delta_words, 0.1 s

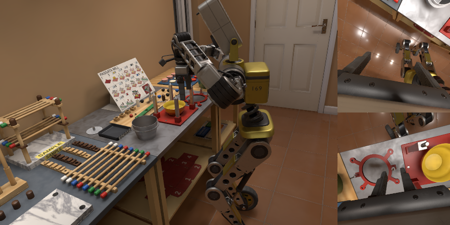R 78 544 1594, 19 98 -11, -51 0 -86, 33. L 33 383 1000, 0 100 0, 27 0 96, 110. Base. Camera 709, -4 43 90, 100 10 0

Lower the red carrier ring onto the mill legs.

R left 3 down 52 away 13 tipaway 4 tipleft 6 L right 0 B500500500
